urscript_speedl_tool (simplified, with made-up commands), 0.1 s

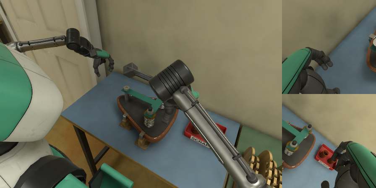R 99 400 347, 0 100 -1, 51 1 86, 32, tips 16 14 109, 16 79 109, 6 44 75, -9 40 66, -21 39 60. L -164 516 699, 0 100 1, -71 0 -71, 50, tips 15 -14 124, 24 -79 126, 7 -79 125, -10 -40 66, -22 -39 60. Base. Camera 1514, 2 69 73, 100 -2 0

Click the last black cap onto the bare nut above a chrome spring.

halt
